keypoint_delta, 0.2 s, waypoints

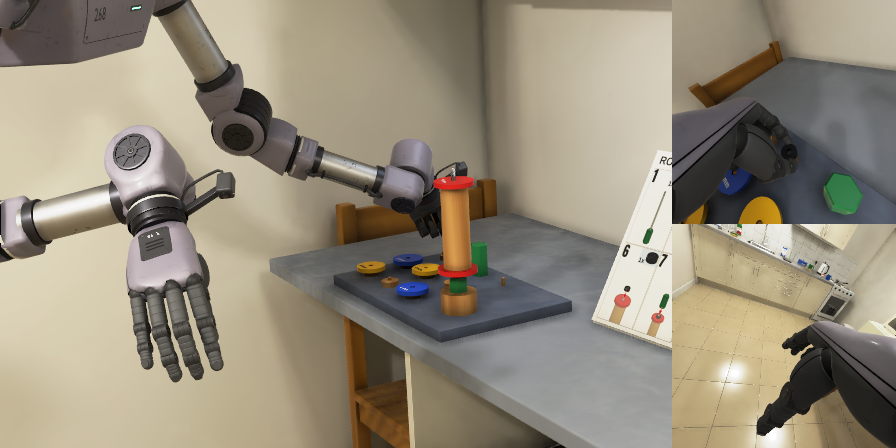R -162 394 1109, 23 97 -7, 7 -9 -99, 96, tips 15 -12 123, 26 105 124, 5 106 125, -16 106 122, -40 102 103. L 188 563 2063, 33 94 -5, -3 -4 -100, 9, tips 15 -29 124, 22 -63 126, 5 -43 68, -11 -40 60, -27 -38 55. Base. Camera 623, -2 24 97, 100 7 0

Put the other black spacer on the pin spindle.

R500500500 L493461486497500507497500490t501494499i499507498m500500499r500499499l500499499 B500500500
